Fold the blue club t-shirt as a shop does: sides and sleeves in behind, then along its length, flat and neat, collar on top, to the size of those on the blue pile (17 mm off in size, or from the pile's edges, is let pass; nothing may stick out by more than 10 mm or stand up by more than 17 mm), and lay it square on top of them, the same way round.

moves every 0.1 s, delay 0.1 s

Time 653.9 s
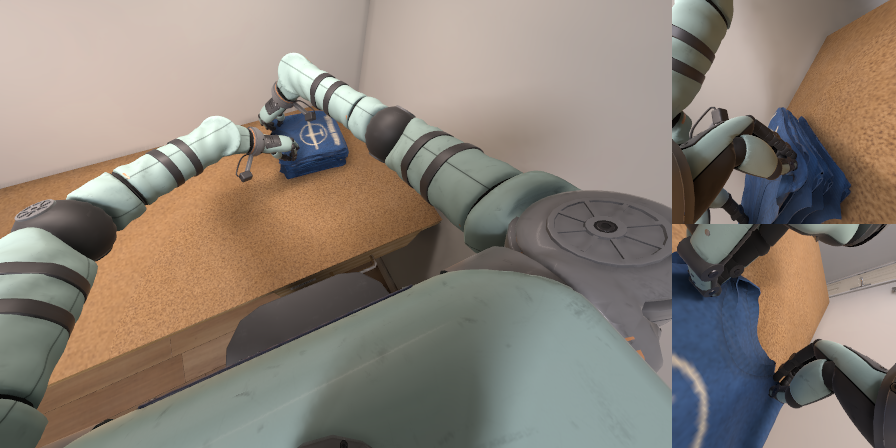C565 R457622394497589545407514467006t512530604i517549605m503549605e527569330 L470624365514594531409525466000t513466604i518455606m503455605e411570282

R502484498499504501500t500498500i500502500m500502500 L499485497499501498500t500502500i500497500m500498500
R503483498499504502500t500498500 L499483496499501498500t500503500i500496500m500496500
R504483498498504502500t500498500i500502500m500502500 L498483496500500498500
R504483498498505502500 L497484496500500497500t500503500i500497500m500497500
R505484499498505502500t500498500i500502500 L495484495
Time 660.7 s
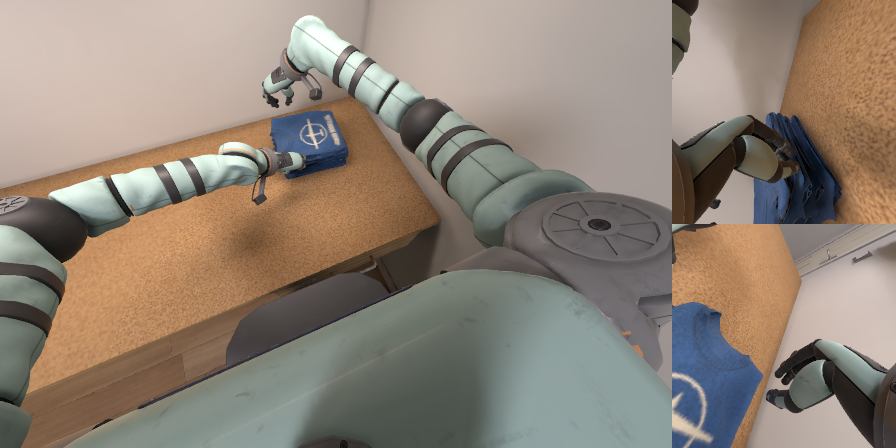C565 R465604394500593537400503491017t512525604i517554605m503554605e543569334 L474626357496586550407515466005t513469604i518452605m503452605e405566280

L500493489497501496500
L499491489497501496500t500502500i500498500m500498500
L499490489496501495500
L497489490496501495500t500502500i500498500m500498500
L496488490497501496500
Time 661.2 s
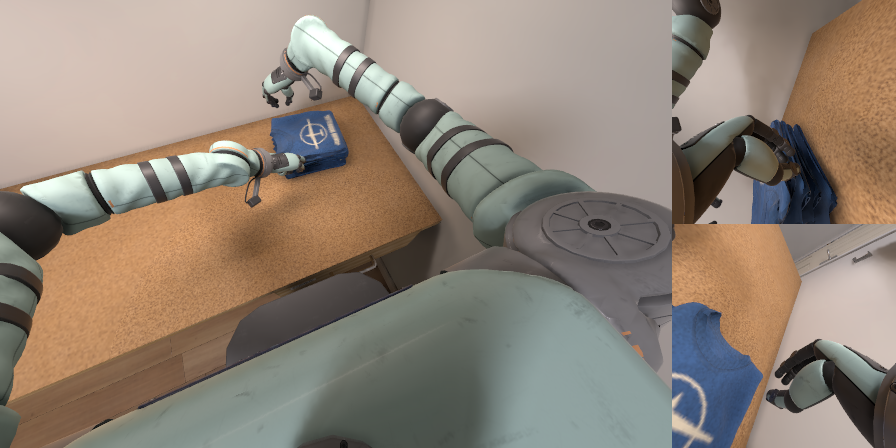C565 R465604394500593537400503491017t512525604i517554605m503554605e543569334 L474622352504589545408521467010t513472604i518450605m503449605e401561279

L495486490497501496500t500502500i500498500m500498500
L495485490496502495500e494475501
L494484491496501495500t500502500i500498500m500498500e492484497
L493484492497501496500m500499500
L493484492497502496500m500499500
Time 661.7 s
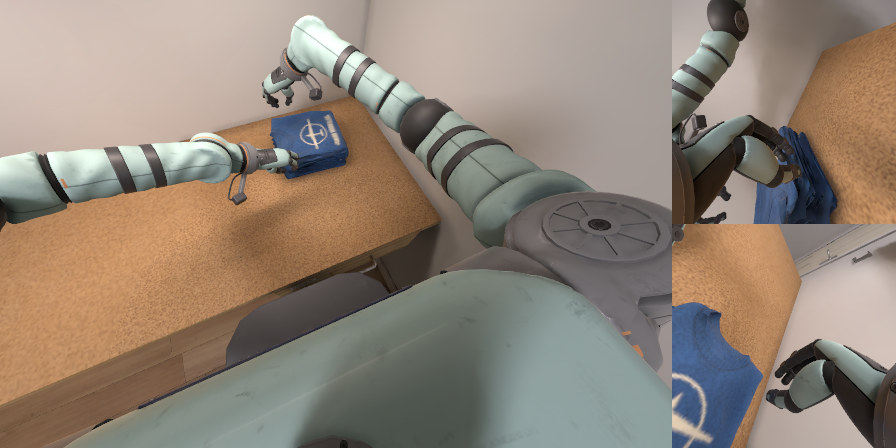C565 R465604394500593537400503491017t512525604i517554605m503554605e543569334 L470616348513591539410527467015t512474604i518447605m503447605e397550278

L494486493498501497500
L495488495498500497500
L497491496
L498495497
hold
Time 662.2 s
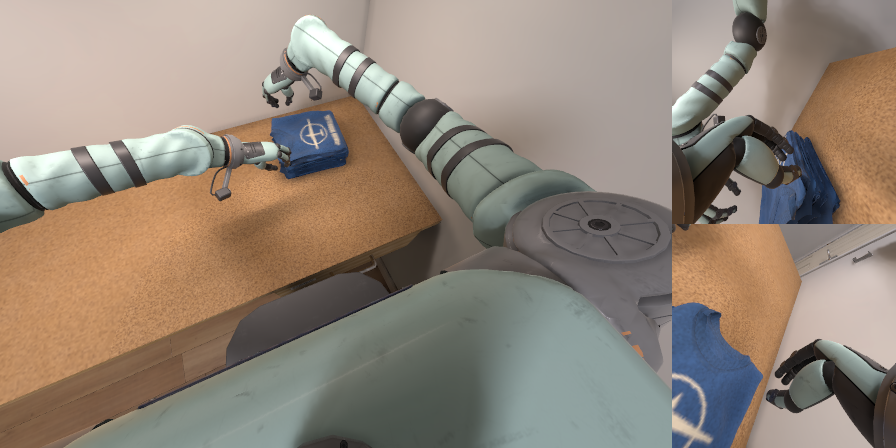C565 R465603394500593537400503491017t512525604i517554605m503554605e543569335 L467609345519592535411531467017t512475604i518446605m503446605e392551274

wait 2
L501499499
hold
L502500499501500501500
L503502499503500502500t500499500
L504503499504499504500i500501500m500501500
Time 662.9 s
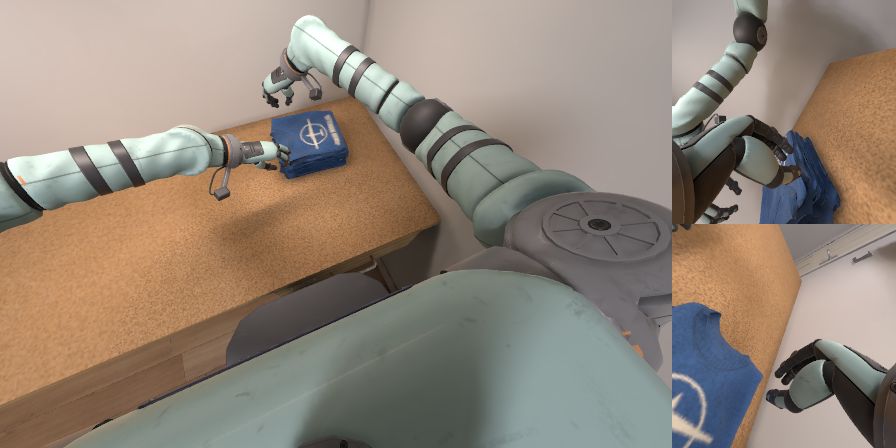C565 R465603394500593537400503491017t512525604i517554605m503554605e543569335 L467609346518592535411530467017t512475604i518446605m503446605e392551274

L505503498504499504500t500498500i500502500m500502500e507488508
L505504498504499505500t501494498i500504499m500502499e505500504
L505506498505498505500t500498500i500502500m500502500e503510502
L507506499506498505500t501495498i500503499m500502499e502522498
L507506500507498506500t501488496i499508497m500504498e503530496
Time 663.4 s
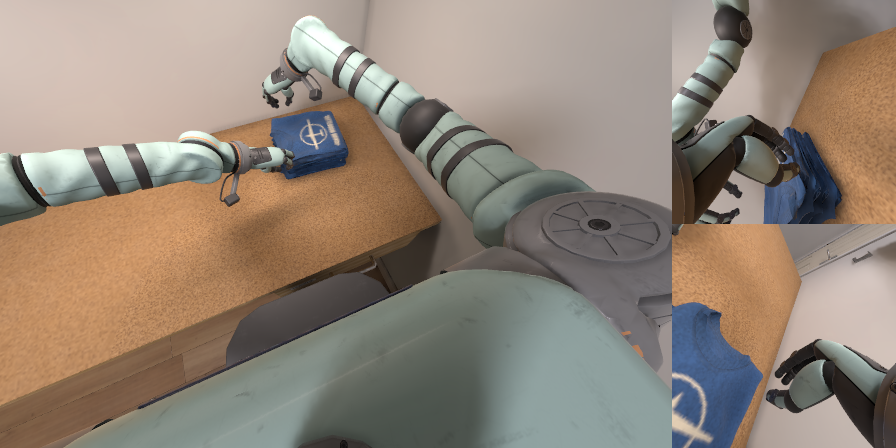C565 R465604394500593537400503491017t512525604i517554605m503554605e543569334 L469612346510590543409526467010t513471604i518449605m503448605e394549276

L506507501507498506500t500501500i500499500m501500500e504530495
L506508501507498506500t500494498i500504499m500502500
L505507501507498507500t499506503i500496502m500499502
L505507501507498506500t500502501i500498500m500499500
L505508501507498506500t501491497i500506498m500504499
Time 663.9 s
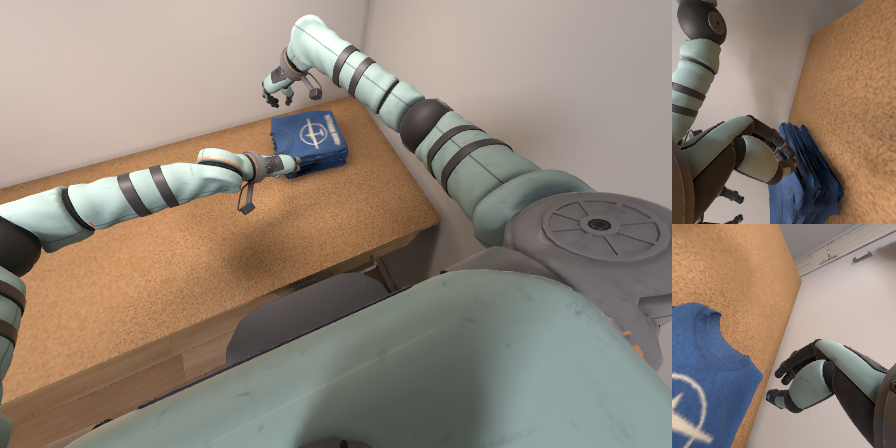C565 R465603394500593537400503491017t512525604i517554605m503554605e543569335 L472617347498584554407519467002t513466602i517453604m503450605e396565273

L505508502506498506500t500501501i500501501m500501500
L504507502505499504500t501490496i500506498m500504498
L504507502504499503500t499505502i500497501m500500501
L504507503503499503500t500499500i500501500m500500501
L503507504503499503500t500503501i500499501m500499501
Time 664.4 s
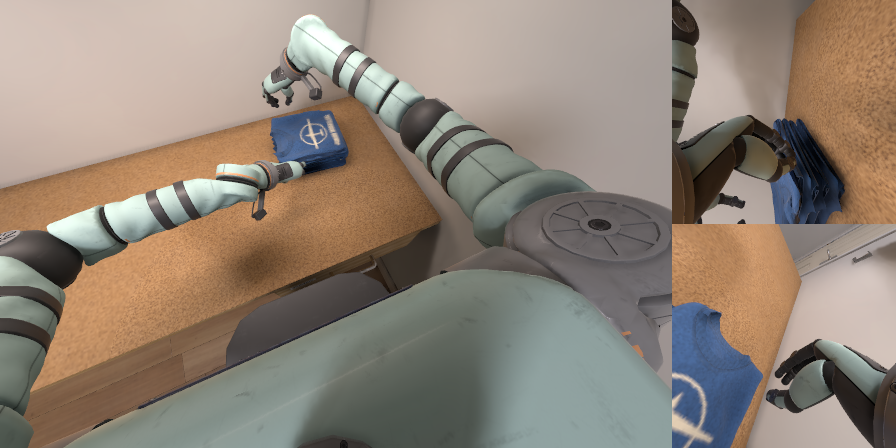C565 R465603394500593537400503491017t512525604i517554605m503554605e543569335 L474622349489578562407513466000t513463602i518454604m504453604e400575272

L502506505503499503500t500502501i500499500
L501505505503500503500t501491497i500506498m500504499
L499505507t500503501i500500501m500501500
L499503508t500496498i500503499m500502499
L498501508t500505502i500498501m500498501
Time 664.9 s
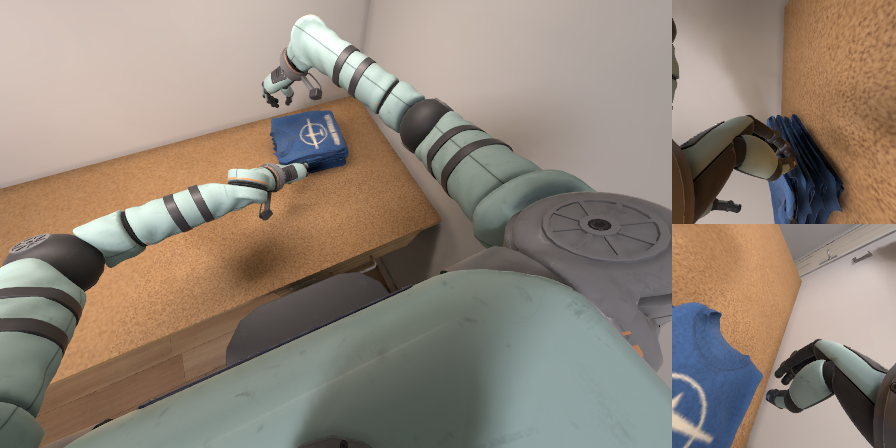C565 R465603394500593537400503491017t512525604i517554605m503554605e543569335 L474626353484574565407510466000t513463603i518454605m504454604e404578273

L497500508
L497499507
L498499506
L498499505
L498498504
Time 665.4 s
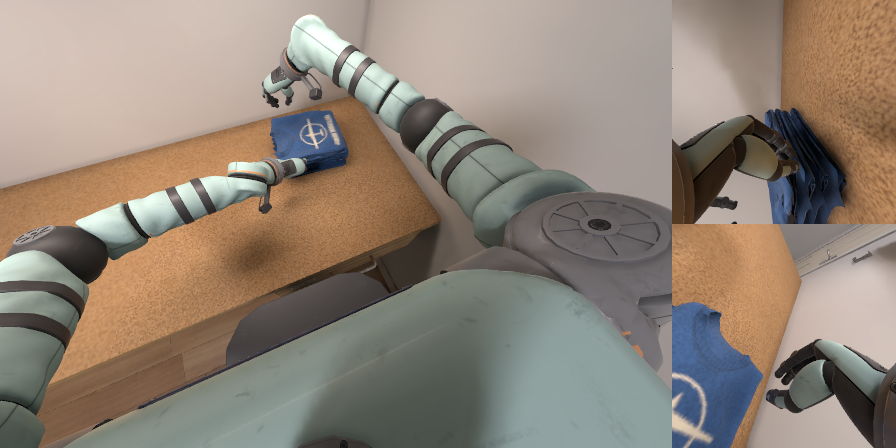C565 R465603394500593537400503491017t512525604i517554605m503554605e543569334 L473627358484574565407510466003t513468605i518453605m503452605e406576275

L498498504
L499498503
L499498501
L499499500
hold
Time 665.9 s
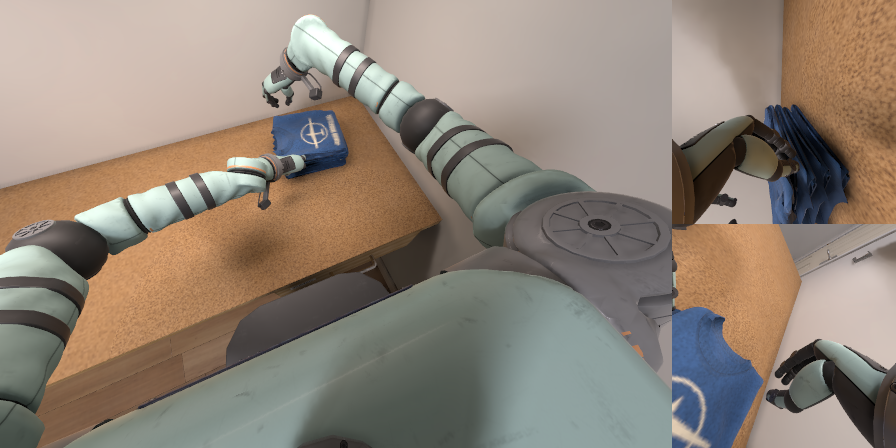C565 R465603394500593537400503491017t512525604i517554605m503554605e543569335 L472627360485574565407510466003t513468605i518453606m503452605e406575276

hold
Lt499501499
Rt500502500
R500499499t501510498i500495499m500497499
R500500498t500503500i500497500m500497500 Lt500501500
R501501498500499499500t501510497i500494498m500496499 L500498499
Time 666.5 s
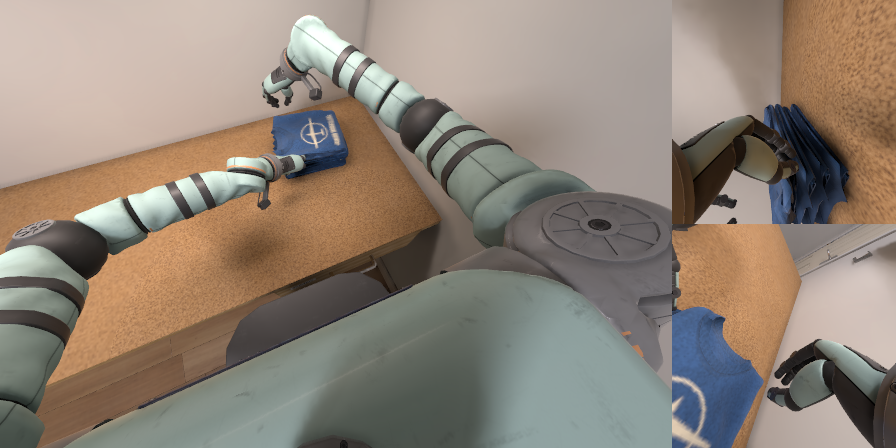C565 R465604394500593537400503491010t513529604i517552605m503553605e543569334 L472627360484574565407510466004t512469604i518453606m503452605e407575276

R501502498500498499500t500498501i500501501m500499501 Lt500500501
R501503498500497499500t500501500i500499500m500499500
R501505498500497499500t501509497i500494498m500497499
R501506497500497498500t500500501i500497500m500496500
R501507497500496498500t500506498i500497499m500497499
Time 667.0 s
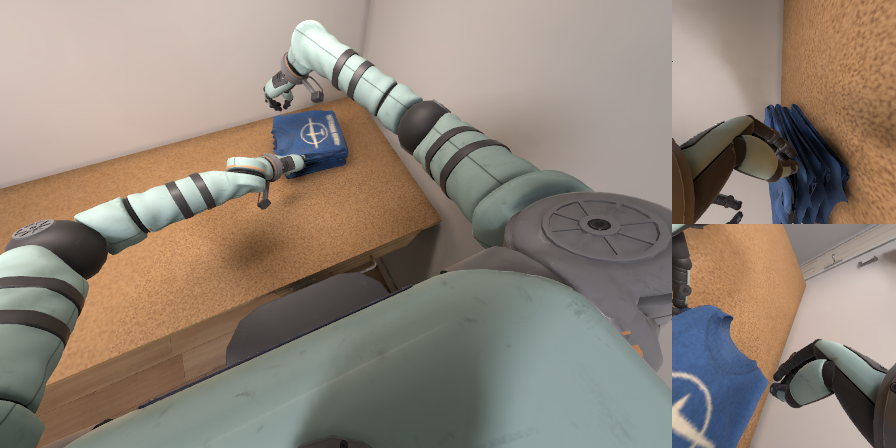C565 R466606394500593537401505486000t514536602i517547603m503549604e542569334 L472627360484574565407510466004t512469605i518453606m503452605e406575276

R501508498500496498500t502517491i499489495m501493497
R501509498500496498500t500496501i500501501m500501500
R501509497500496499500t500498501i500501501m500501501
R501509497500496499500t500496502i501502501m500502502
R501510498500497498500t500496502i501500501
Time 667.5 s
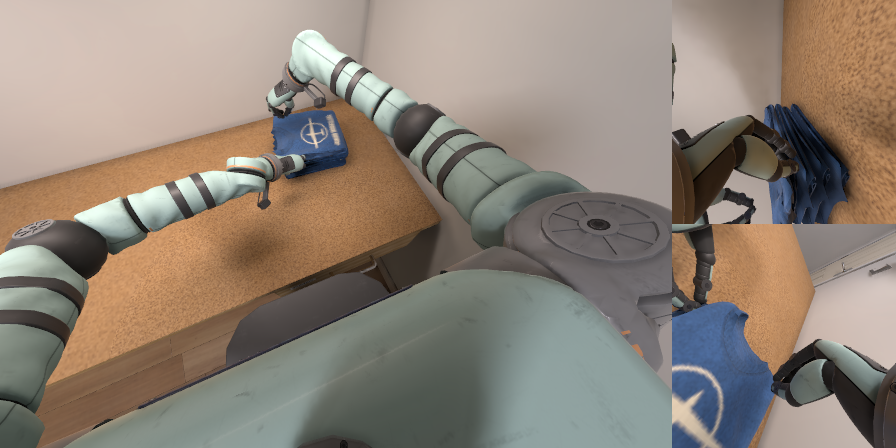C565 R466612393500593537403508478000t513536603i517547604m504547604e540570333 L472627361484574565407510466003t512469605i518453606m503452605e407575276

R501510498500496498500t501505499i500496499m500498500
R501510498500496498500t500497501i500499500m499500500 Lt501500500
R501510498500496498500i500501500m500501500
R500510498500496498500
R500510498500497499500
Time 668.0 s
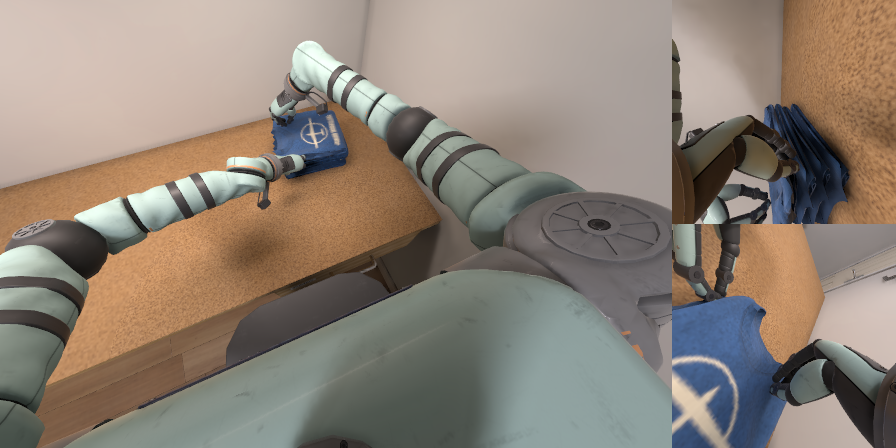C565 R466619393500593537405512471002t513533604i518547605m503547605e537571332 L472627360484574565407510466003t513469605i518453606m503452605e407575276

R501508498500497499500
R501507498500497499500
R500505498500498499500 Lt500501500
R500503499
R500501499
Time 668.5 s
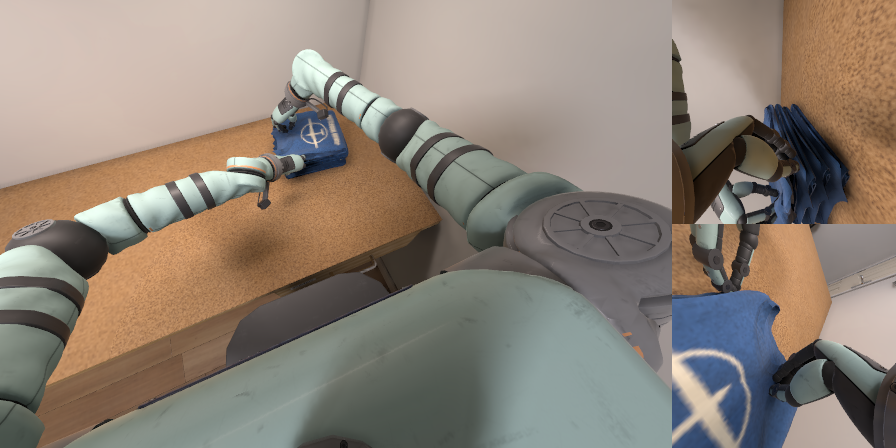C565 R466624393500593536407513466003t513532604i518547605m504548605e533571331 L472627360484574565407510466004t513469605i518453606m503452605e407575276

R501500498500499500500i500500501
hold
Ri500501501
Lt500499500
R501499497
Ri500502500
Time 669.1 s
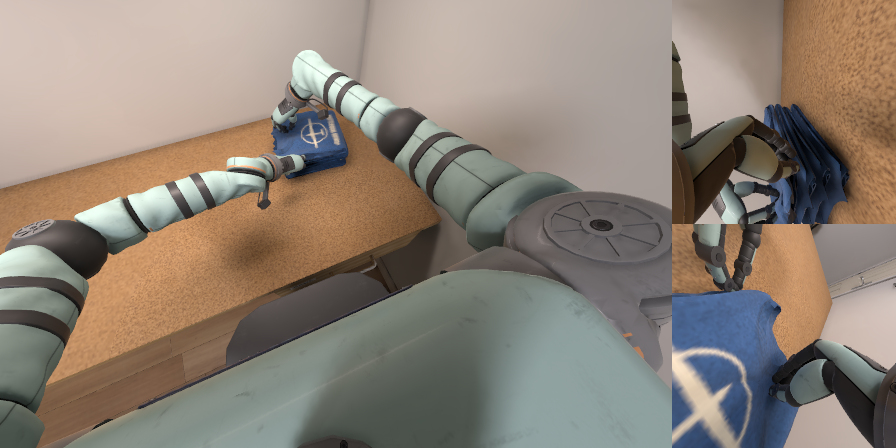C565 R466624393500593536407513465003t513531604i518546605m504548605e532571331 L472627361484574565407510466004t513469605i518453606m503452605e407575277

R501500497
R501499496 Lt499500500
R502499495
R502499496i501503501
R502499496
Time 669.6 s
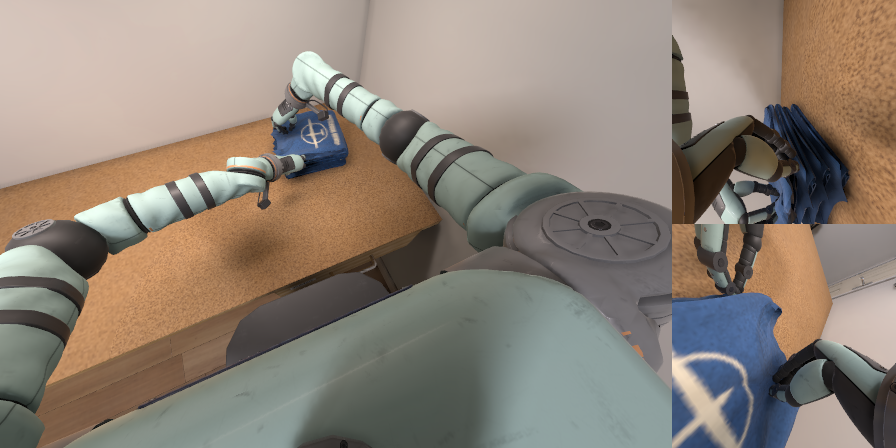C565 R466624392500593536407513465003t513531604i517547605m504548605e534572331 L472627361484574565407510466003t513469605i518453606m503452605e407575276

R501499495
R501499496
R501498497
R501498497
R501499497
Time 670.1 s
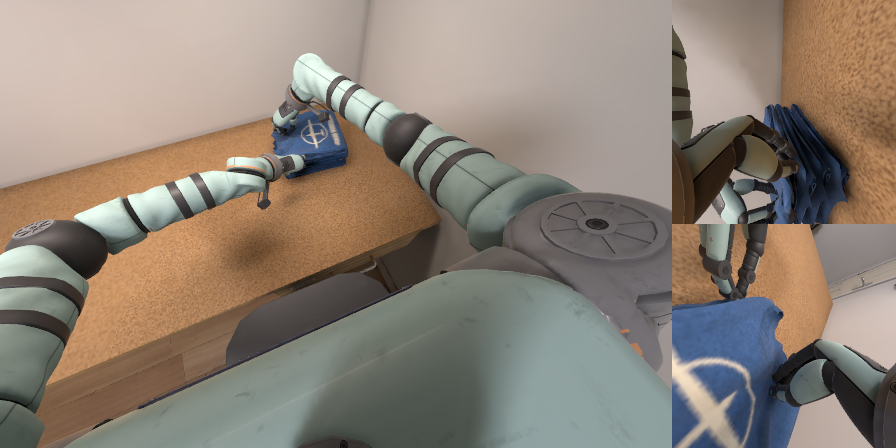C565 R467625391500593536407513466004t513531604i518548605m504548605e536573331 L472627361484574565407510466003t513468605i518453606m503452605e407575276

Ri500501500
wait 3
Lt500501499
Ri500500501
hold
Lt500500501
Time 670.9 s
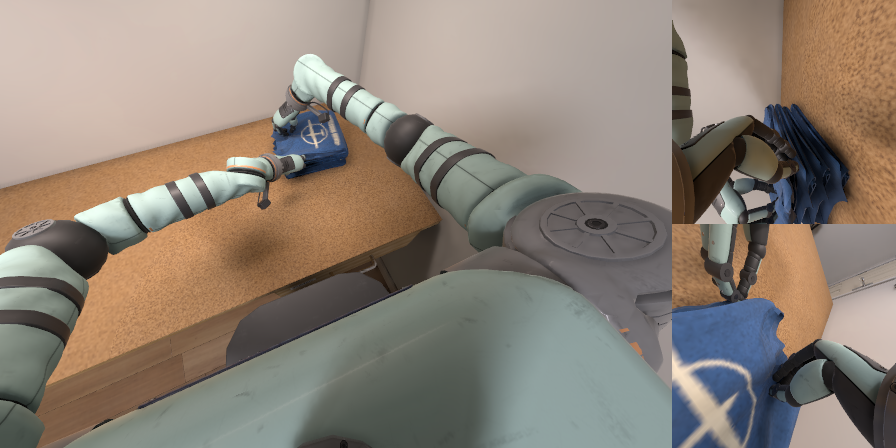C565 R467625390500593536407513466004t513531604i518548605m504548605e536574331 L472627361484574565407510466004t513469604i518453606m503452605e407575276

Lt500499500i500502499m500501499
Ri500501500 Lt501493498i499506498m500503499
Lt502487495i499510496m500505498
Ri500501499 Lt501491497i499507498
Lt501495498i500504498m500502499
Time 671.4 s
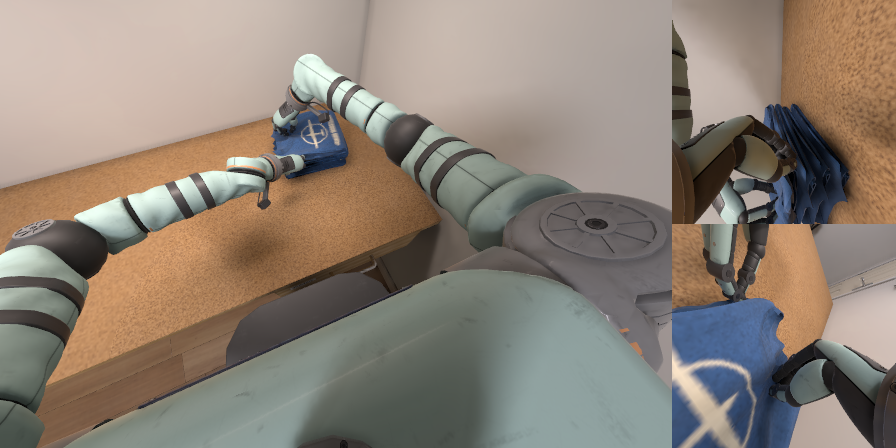C565 R467625390500593536407513466004t513531604i518547606m504548605e536574331 L472627361484574565407510466000t513464603i517457604m503456604e407575276

Lt501497499i500504499
Lt501499500i500502500m500499501
Lt501500500i500501500
L501498498t500501501
L501498497
Ri500500501 L501498495499500499500t500501500i500499500m500499500
Ri500499501 L502497493497500497500t500502501i500497501m500497501
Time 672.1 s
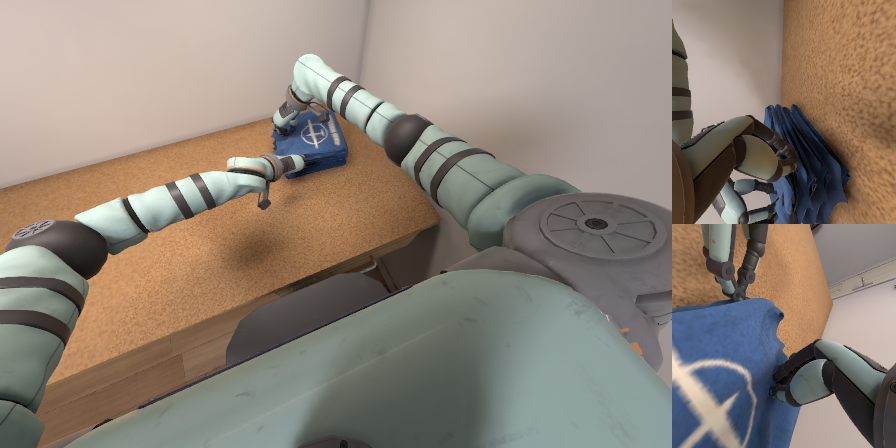C565 R467625390500593536407513466004t513531604i518548605m504548605e536574331 L472627360484574565407510466000t512466604i518457605m503456604e406575276

L502496491496501496500t500503501i500496501m500496501
L502495490496501496500
L501494490495501496500i500498500
L501493490494501496500t500501500i500498500m500499500
L500492491494502496500
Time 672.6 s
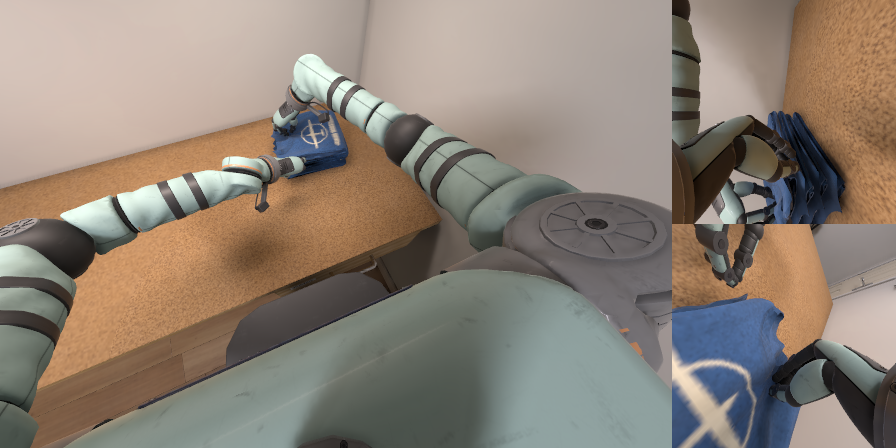C565 R467625390500593536407513466004t513531604i518547606m504548605e536574331 L473625356490580560407514466004t512469605i518453606m503452605e404572276

L499491492494502495500t500501500m500499500
L498490493494501495500
Ri500500499 L498490494494501495500t500501500m500499500
L497489495494502495500
Ri500501499 L495488496494502496500i500499500
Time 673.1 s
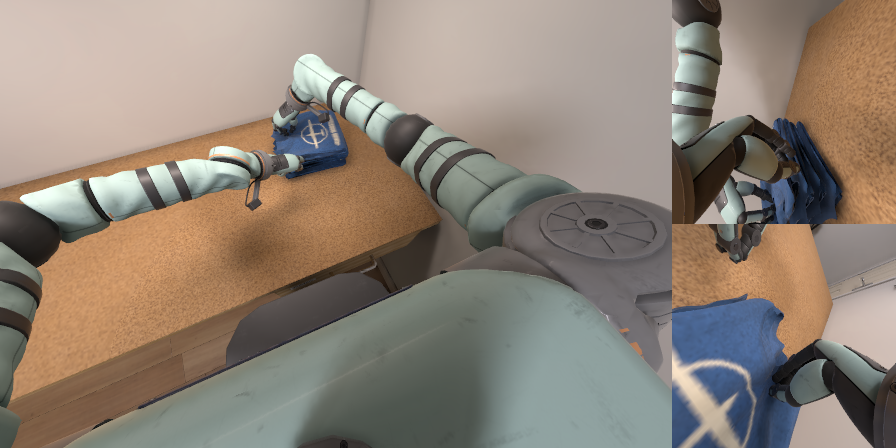C565 R467625390500593536407513466003t513531604i518547605m504548605e536574331 L473621352499586551408519466007t512470605i518451606m503451605e400562278

L495488497495502496500
L495488497495501496500t500501500
L497489498496501497500
Rt501504499m500499500 L496491498497501498500
Rt501510497i500496499m500497499 L497493498498500498500
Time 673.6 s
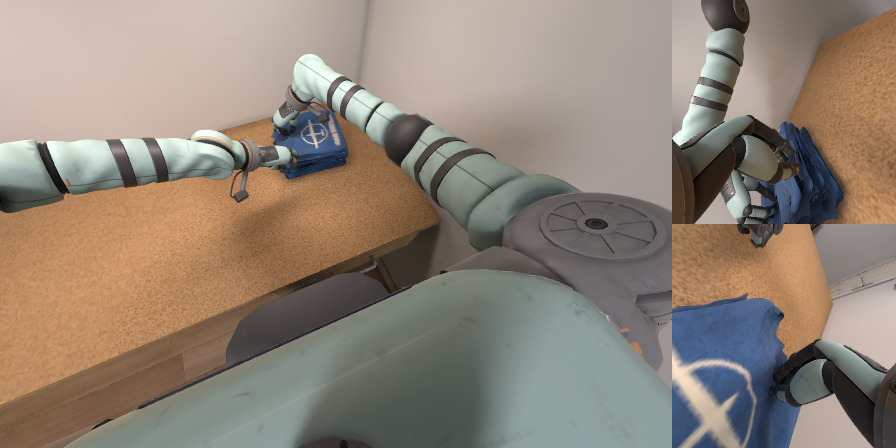C565 R467625390500593536407513466004t513531604i518548604m504548605e536574331 L470615351508590542408523467008t512471605i518450606m503450605e400545282

Rt502514494i500493497m500496498 L499495498498500499500
Rt501511496 Le510488506
Rt501506498i499496499
Ri499496499m500499500
hold
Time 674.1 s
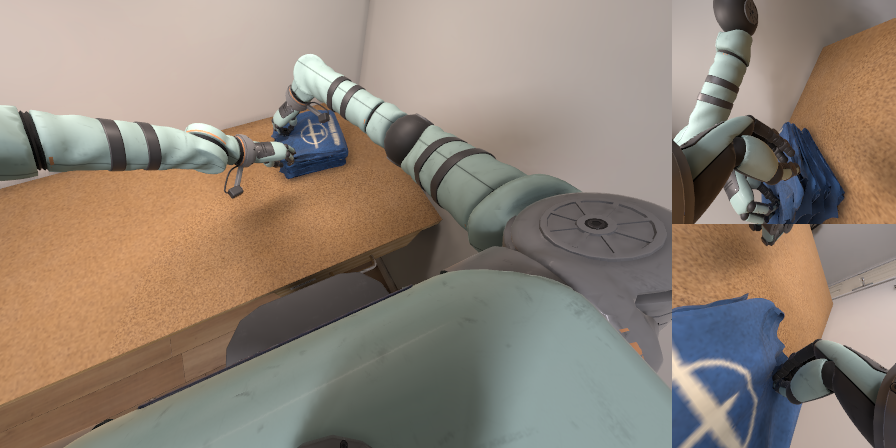C565 R467625390500593536407513466000t513539602i518546604m504545604e536574331 L469614351509591540409524467009t512471605i518450606m503450605e403535284

Rt501503499i500496499
Rt501501500i500498499m500500501
Rt501499501i500499500
Rt500499500m500501500
Rt500499500i500500501 L501499497
Rt500499500
Rt500498501m500500501
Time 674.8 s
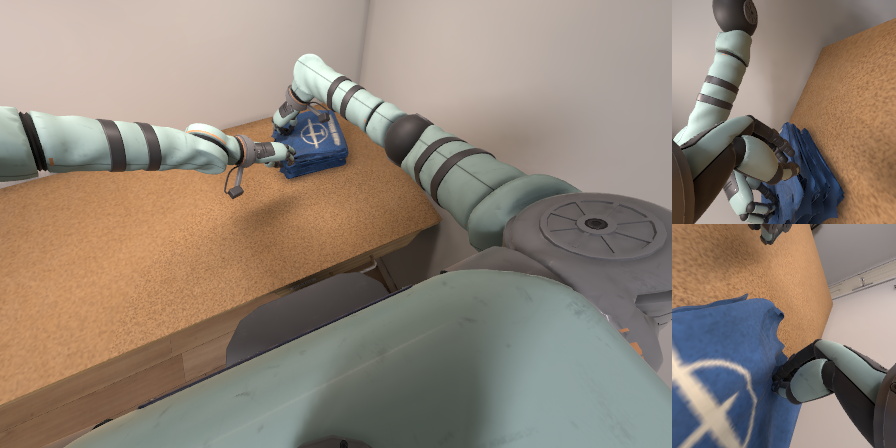C565 R467625390500593536407513466000t513536603i517546605m504545604e536574331 L469614350509591540409524467009t512471605i518450606m503450605e403536284

Ri500501500
L500499499
L500498501
L501498503e514487507
L501498505499500500500e520485510
L500498508e523484510
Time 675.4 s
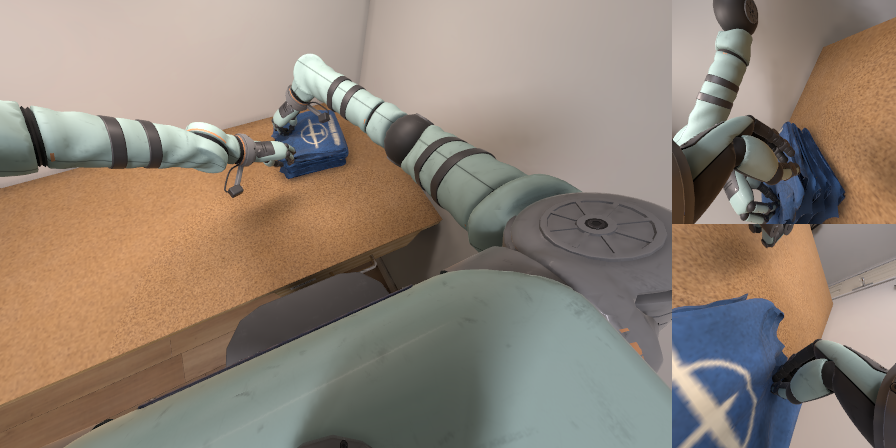C565 R467625390500593536407514466000t512535604i517546605m504545605e536574331 L469614352510591540409524467009t512471605i518450606m503450605e406533285

L500498510499500500500e527485511
L499498512499500499500t501499500i500501500e529488511
L499498514499500499500e526494509
L499499514499500500500m500501500e523501509
L499500512498500500500e519504507
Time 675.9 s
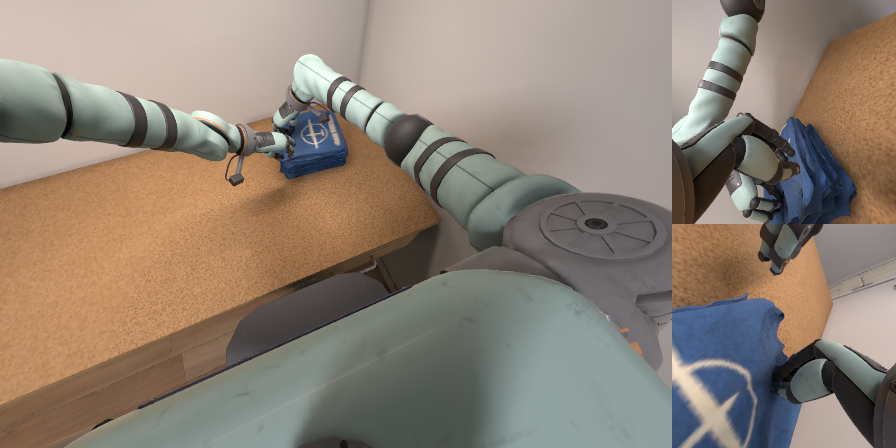C565 R467625390500593536407513466000t512535604i517546605m504545605e536574331 L469613359511592538409525466008t513471605i518451606m503450605e419527290

L500501511t500499500e515508506
L500503510499500500500e513512506
L499505508499501500500i500501500e510513504
L499505507499501499500e510514504
L500506506499500499500m500501500e508515503
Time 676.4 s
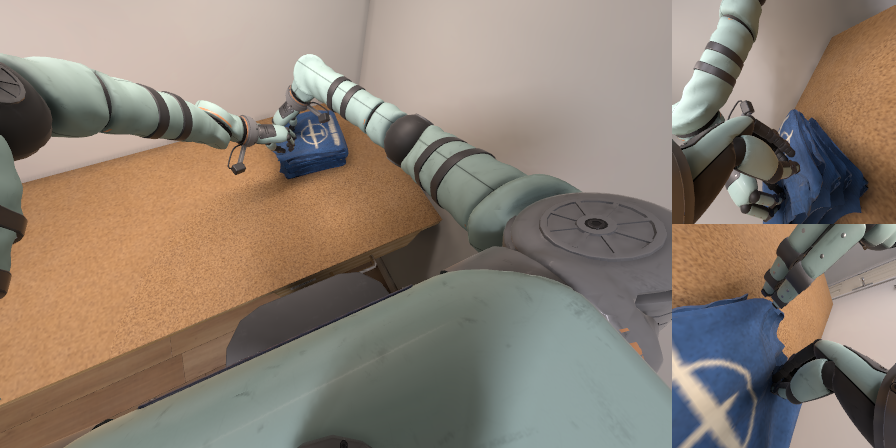C565 R467625390500593536407513466000t512535604i517546605m504545605e536574331 L468615365512593535409524467006t513470605i518451606m503451605e426530293

L499508505498500500500e506517502
L499508503t500499500e504517502
L500508501499500499500e503515501
L500506500e502513501
L500505500e501511500
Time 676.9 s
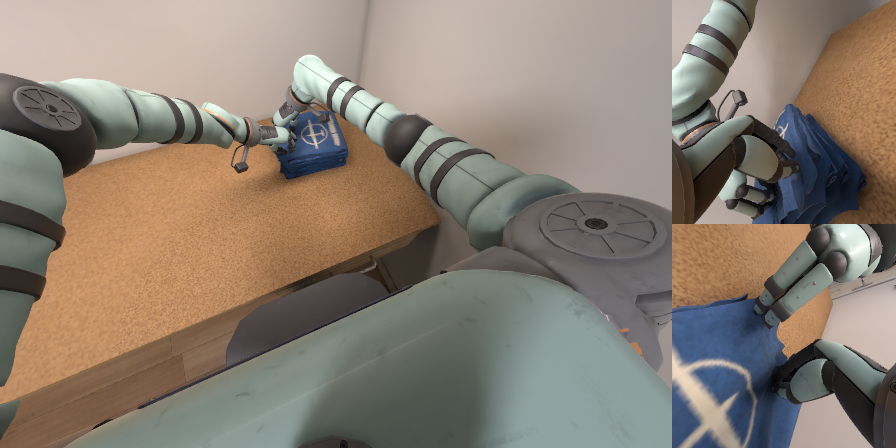C565 R467625390500593536407513466000t512535604i517546605m504545605e536574331 L468620368513594532409524467005t513469605i518452606m503452605e429538294

L500503500500500500500e501510500
L499503498e500509500
Le499507501
L500499498500500500500
Le498505500
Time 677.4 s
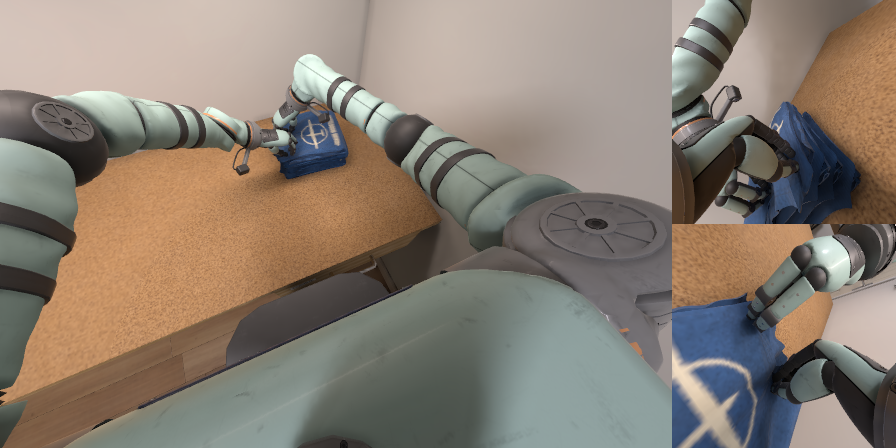C565 R467625390500593536407513466000t512535604i517546605m504545605e536574331 L468623369514594531409524466004t513469605i518452606m503452605e428541294

L500498498
L501498497
L501498496e496504499
L501498496t499501500
L501499496
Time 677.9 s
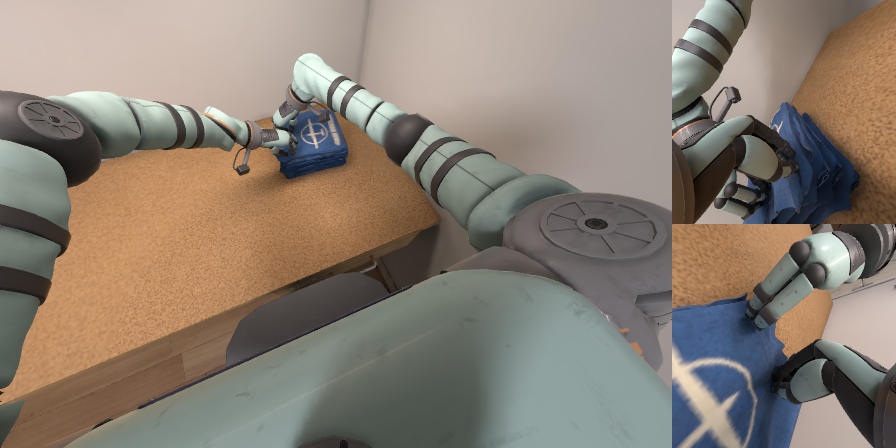C566 R467625390500593536407513466000t512535604i517546605m504545605e536574331 L468623368513594531409524467004t513469605i518452606m503452605e426541293

L501499496
L501498496
L500498496t501500500
L500499496
L501499496
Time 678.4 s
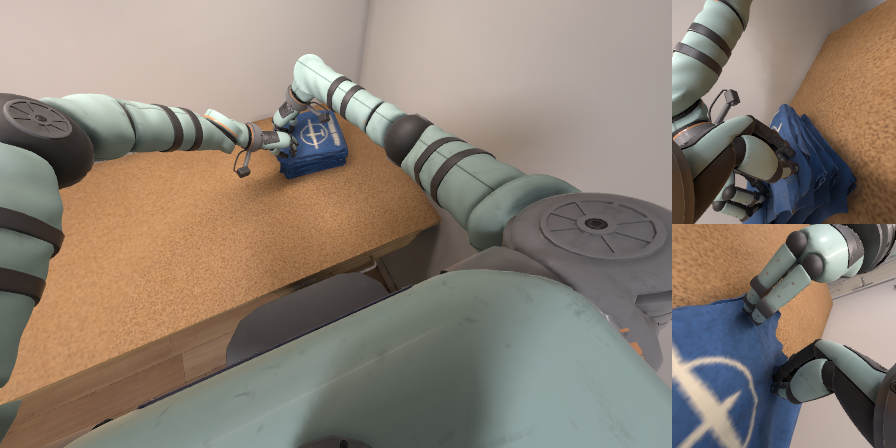C565 R467625390500593536407513466000t512535604i517546605m504545605e536574331 L469623366513594531409524466005t512469605i518452606m503452605e425541293

L501498496
hold
hold
L500499498
hold
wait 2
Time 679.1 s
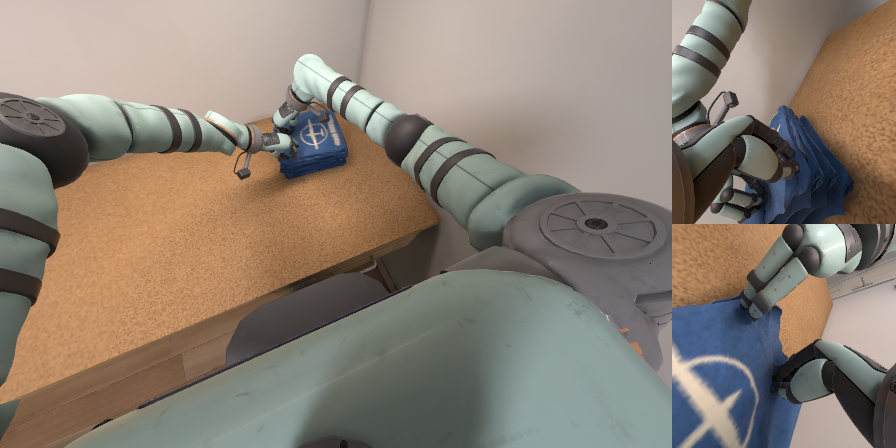C565 R467625390500593536407513466000t512535604i517546605m504545605e536574331 L469623366513594531409524466005t513469605i518452606m503452605e424540293

hold
hold
L499498499
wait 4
R500496498 L500496498
R500494498 L500494498
R500490499 L500490498
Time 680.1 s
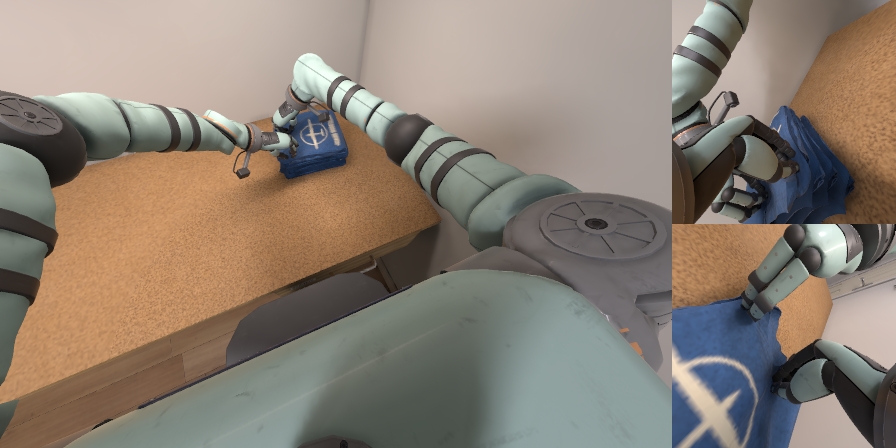C565 R467624390500593536407513465000t512535604i517546605m504545605e536574331 L469622365513594531409524467005t513469605i518452606m503452605e424540293

R501486499t500499500 L499487498t500502500i500498500m500498500
R500482499t500498500i500501500m500501500 L499484496
R499480499t500497500m500503500 L498481495t500502500m500498500
R499479500t500494500i500504500m500505500 L496481494t500502500i500498500m500498500
R499480501t500496500i500502500m500503500 L496483493t500502500i500498500m500498500
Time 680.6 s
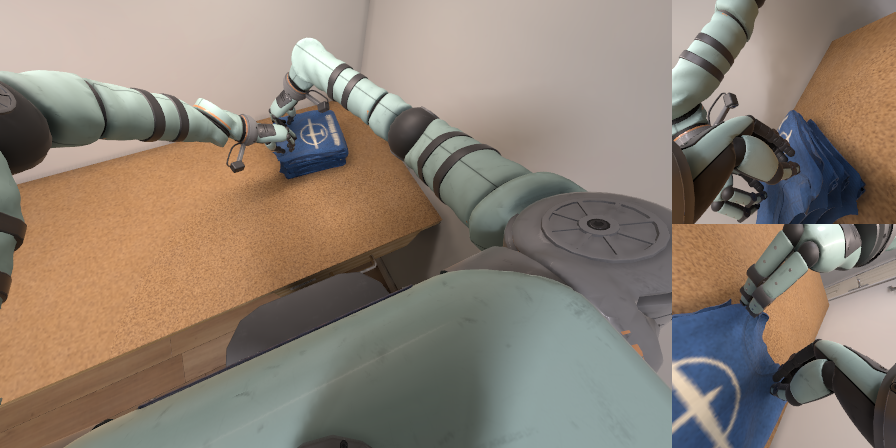C565 R467616391500593536407513466002t512533604i517548605m504547605e538571332 L468615364513594531409524466008t513471605i518450606m503450605e422533292

R499481501t500495500i500504500m500504500 L495484492t500502500i500498500m500498500
R499482502m500503500 L494486491t500502500i500498500m500498500
R499483503t501496500i500503500m500504500 L493487490t500502500i500498500m500498500
R498484503i500503500m500503500 L492488489t500502500i500498500m500498500
R498487502 L493490489
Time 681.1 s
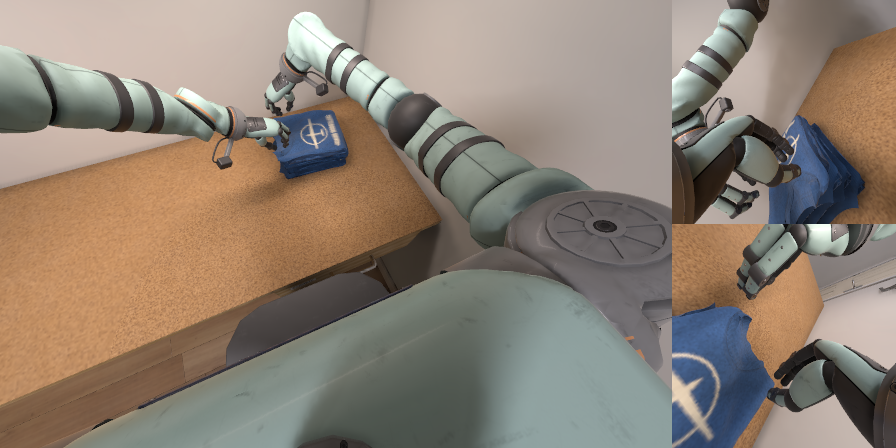C565 R466607393500593536407513466014t513526604i517552605m504553605e536566334 L465607360513594531409524466014t512474605i518447606m503447605e417525289

R499490501t500498500 L495493490t500501500i500499500m500499500
R499493501 L496495493m500499500
R500495500 L497497496
L499498497
hold
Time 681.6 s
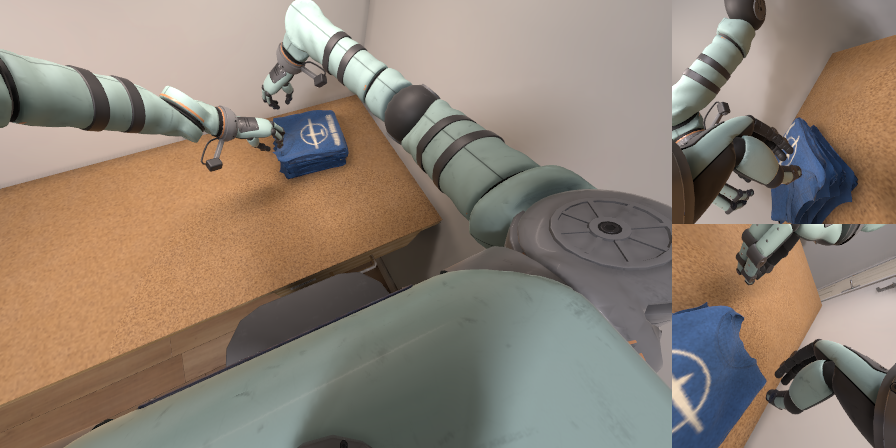C565 R465604394500593536407513466017t513524604i517554605m504554605e534563335 L463605357514594531409524466017t512475605i518446606m503446605e413522287

hold
hold
Rt503502501i500504501m500501500
Rt522512498i501520501m500510503
Rt538527488i503544493m499538503
Rt538540474i504552483m500561490
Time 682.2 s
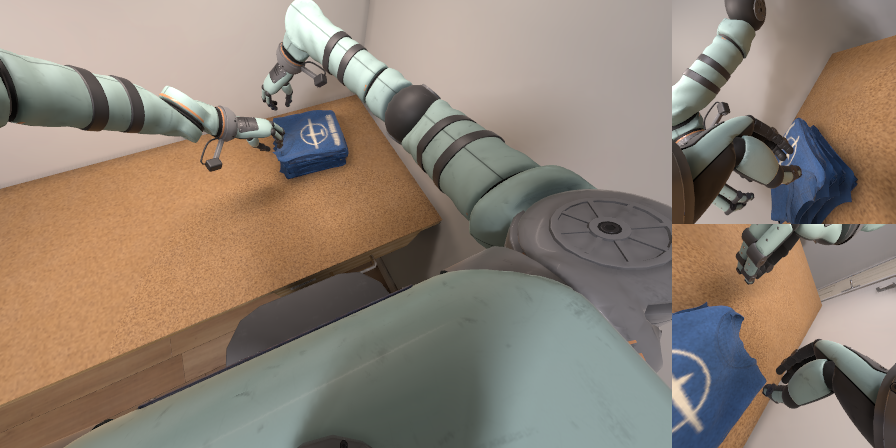C565 R465604394500593536407513466021t527530604i518567606m503561608e535563335 L463605357514594531409524466017t512475605i518446606m503446605e412522287

Rt518547465i504544477m500557480
Rt497540468i502523484m501536478
Rt490523481i501509491m501515487
Rt493509493i500504495m500506493
Rt494503499m500503497
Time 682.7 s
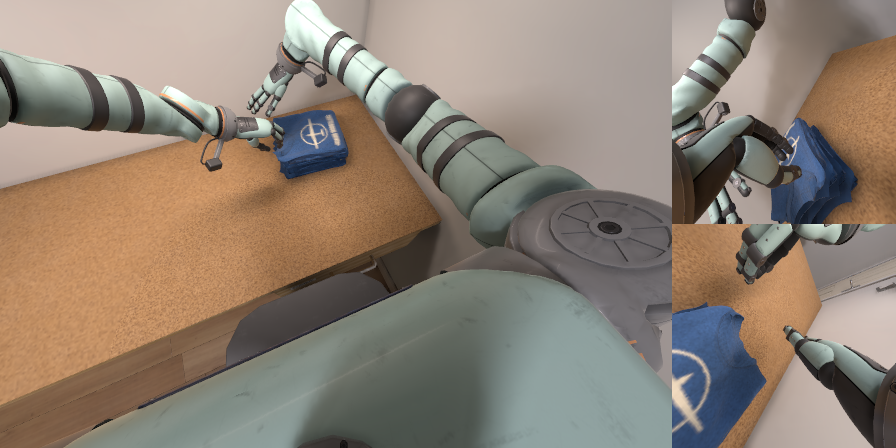C565 R465604394500593536407513466025t551585563i522618584m504627588e535563335 L463605357514594531409524466017t512475605i518446606m503446605e412522287

hold
R501498498500501500500t497501500 L499499498
R502499498500502501500 L498498496
R503500498500503502500 L496498494
R505501498500505503500e509503501 L494498493
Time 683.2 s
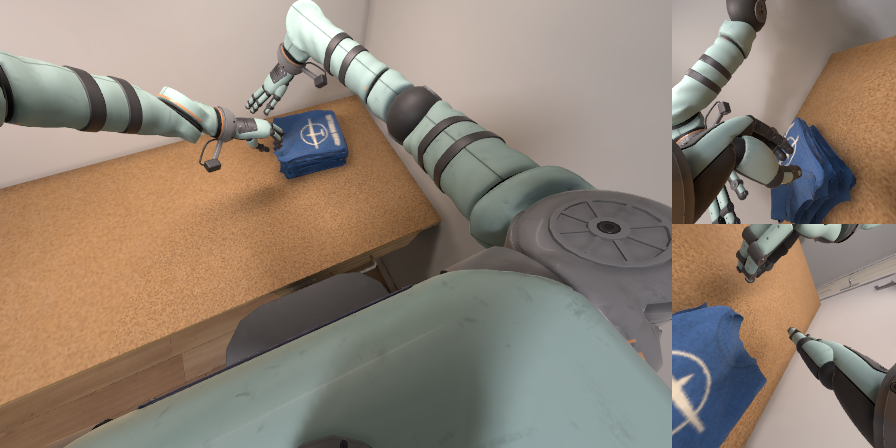C565 R466604394500593536406512468025t546587563i522621581m504629585e535564335 L462605356514594531409524466017t512475605i518446606m503446605e412522286

R506501498499506504500e512505501 L492498491
R507501498499507505500 L491498490
R508504498499508506500 L491498490
R509503499499509507500 L491497490
R509504498498510508500 L490498489
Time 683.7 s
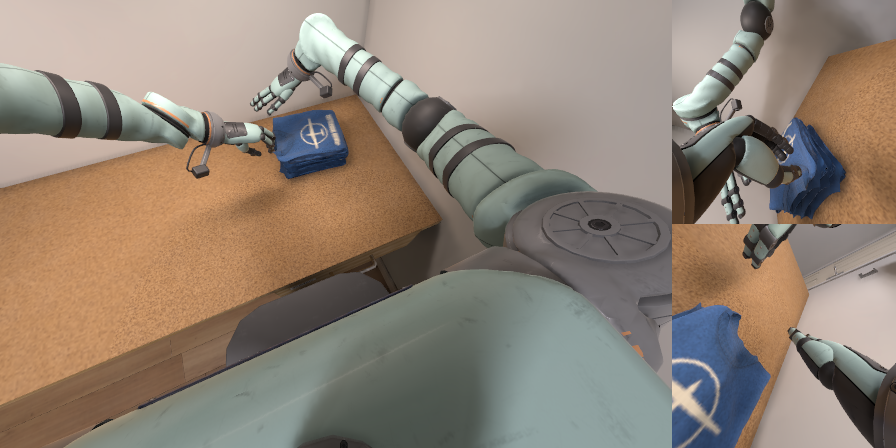C566 R469606394496594535402503480025t546587563i522621581m504629585e544568335 L457604352514594531409524466017t512475605i518446606m503446605e407520283

R510505498498512509500 L490498489
R511507498498512509500 L491498490
R512507499498512509500 L491498490
R511507499498512509500 L490498490
R511508499498512509500 L491498491
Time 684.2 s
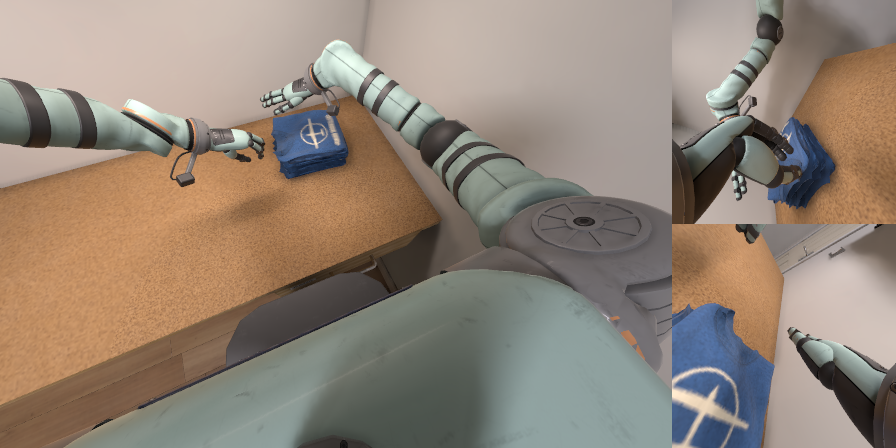C565 R475610394488594533401486503025t546587563i522621581m504629585e555577331 L452604347514594531409524466017t512475605i518446606m503446605e401519279

R510508499499513509500 L493498492
R511508499499513509500 L496498494
R511508499498512509500 L497498496
R511509499498512509500
R511510499498513509500
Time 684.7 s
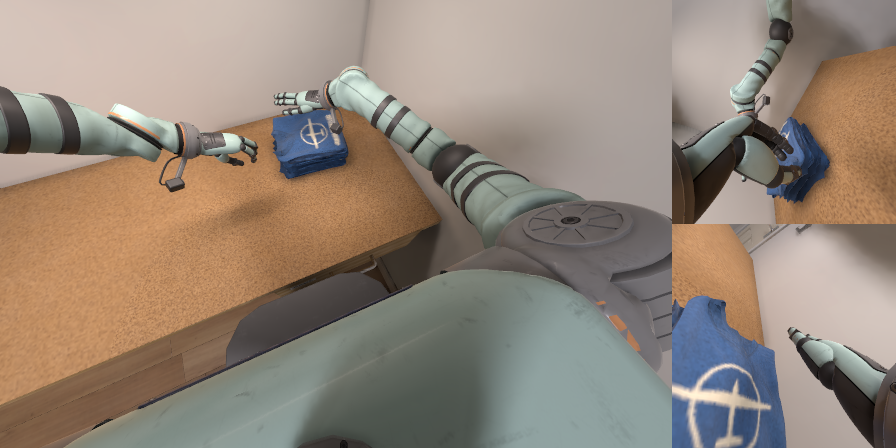C565 R480615394480592533409470528025t547587563i522621581m504629585e563585326 L449604344514594531409524466017t512475605i518446606m503446605e398518277

R508507500499510507500
R503502499
hold
hold
R500498499
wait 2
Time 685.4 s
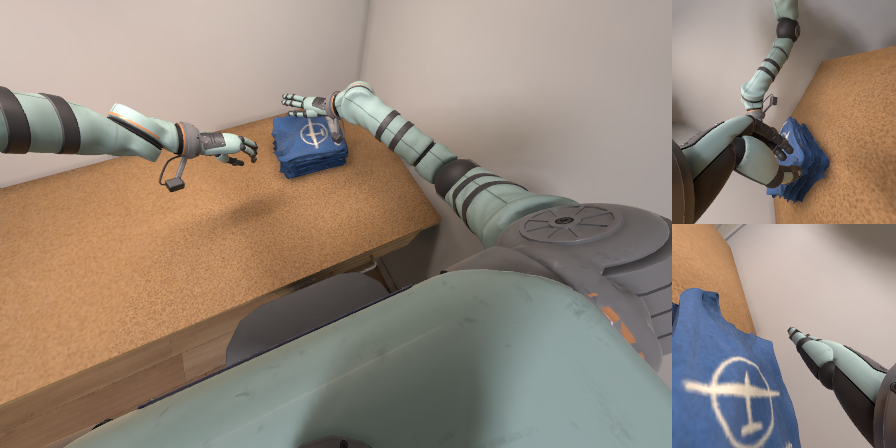C565 R483618394476591534415463538025t547587563i522621581m504629585e566590321 L449604344514594531409524466017t512475605i518446606m503446605e398518277

R501499499500501501500
R501499498500503501500
R501500498500505501500
R502501498500508503500
R503501498500510504500
R504502498500511504500
